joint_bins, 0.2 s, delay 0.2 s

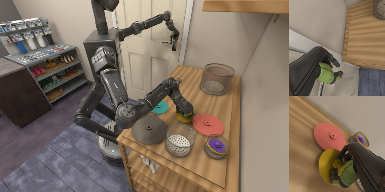R joints 33 61 -45 116 27 -89 85, 460 -358 51, 2 0 -100, 75 -66 2, 15, tips 17 25 107, 17 67 108, 7 44 64, -10 40 58, -21 40 53. L joints 87 56 -66 81 74 -86 23, 564 362 260, -17 0 -99, -99 0 17, 3, tips 15 -33 124, 16 -60 126, 7 -43 74, -10 -40 66, -21 -39 60. Torso joints 407. Base. Camera 190 -873 635, 6 78 -62, 99 -10 -3

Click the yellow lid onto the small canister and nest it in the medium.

133 134 136 105 140 144 105 0 128 128 128 128 128 128 128 128 128 128 128 128 128 129 127 128 128 128 128 128 128 128 10 128 128 128 128 128 128 128 128 128 128 128 128 128 128 128 128 128 128 128
